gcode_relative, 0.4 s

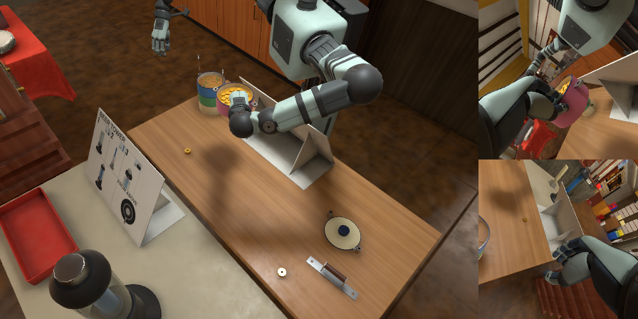R 515 -248 282, 0 0 -100, 57 82 0, 30, tips 13 18 104, 18 61 106, 3 60 105, -11 61 102. L 369 217 324, -14 -50 -85, 24 82 -52, 0, tips 14 -34 103, 17 -45 105, 4 -42 104, -11 -45 102. Base. Camera 651 908 979, -24 -59 -77, -93 35 2

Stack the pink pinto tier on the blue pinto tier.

T1 G91 G1 X0.3 Y-0.3 Z-0.2
T2 G91 G1 X-0.9 Y-96.5 Z9.5 A0.2 B0.1 C-4.4 S0.0
